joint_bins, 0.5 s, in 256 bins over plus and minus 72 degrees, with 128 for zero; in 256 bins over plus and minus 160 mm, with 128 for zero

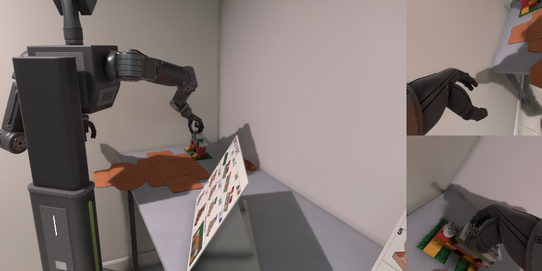R joints 78 26 -113 61 53 -67 108, 637 -273 120, -1 -3 -100, 60 -80 1, 25, tips 12 20 104, 20 57 105, 5 58 104, -9 37 47, -19 35 42. L joints -24 13 -6 139 1 -77 14, 340 200 133, 0 0 -100, -100 0 0, 49, tips 13 -8 104, 20 -70 106, 5 -70 105, -8 -34 55, -18 -33 50. Torso joints 827. Base. Camera -958 -773 570, 93 26 -27, 27 -96 0

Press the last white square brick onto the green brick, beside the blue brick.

130 130 128 132 128 126 129 85 123 96 143 131 146 134 128 143 135 128 128 128 128 128 128 127 128 128 128 128 128 128 155 128 128 128 128 128 128 128 128 128 128 128 128 128 128 128 128 128 128 128
